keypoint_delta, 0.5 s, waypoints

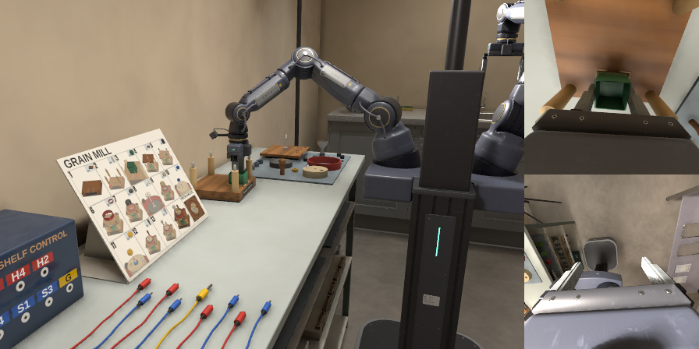R 900 75 1667, 0 100 0, 94 0 -35, 110. L -84 411 1477, 0 100 0, 25 0 97, 55. Base. Camera 474, 0 27 96, 100 0 0

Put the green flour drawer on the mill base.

R500500500 L500501500505500515497500485 B500500500
